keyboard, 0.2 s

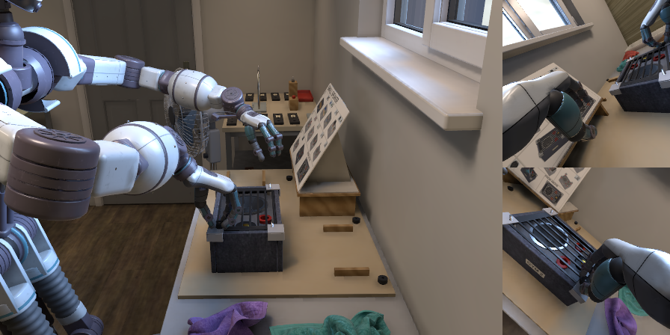R -100 581 1106, 3 100 1, 98 -3 21, 11, tips 21 42 152, 35 74 154, 10 72 154. L 42 554 1540, 31 88 -35, -57 47 67, 58, tips 22 -18 153, 34 -97 155, 9 -97 155. Base. Camera 1588, -1 37 93, 100 3 0

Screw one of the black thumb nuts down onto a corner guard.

R> w1 e15 x11 middle 0 -1 -1 L> x1
